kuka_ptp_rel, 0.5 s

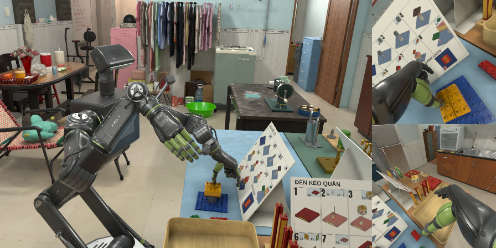R joints 78 53 -33 112 52 -105 97, 527 -295 353, 50 41 -76, 64 -77 0, 96, tips 15 -12 123, 21 106 124, 4 106 125, -13 107 122, -28 104 102. L joints 73 7 -69 81 33 -97 76, 576 -9 87, 0 -1 -100, -97 -25 0, 54, tips 15 1 124, 15 -94 125, 6 -43 74, -10 -40 66, -21 -39 59. Torso joints 345. Base. Camera 850 -1145 739, -35 88 -33, 92 38 3

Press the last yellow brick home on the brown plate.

R: PTP_REL {A1 -0.02, A2 -0.03, A3 -0.03, A4 -0.14, A5 -0.05, A6 0.08, A7 -0.07}
L: PTP_REL {A1 -0.39, A2 -0.63, A3 -0.32, A4 -1.12, A5 -0.48, A6 0.79, A7 0.02}
L: GRIP(52.8)
L: SET_thumb({thumb_x 0.3, thumb_y -1.0, thumb_z 0.5})
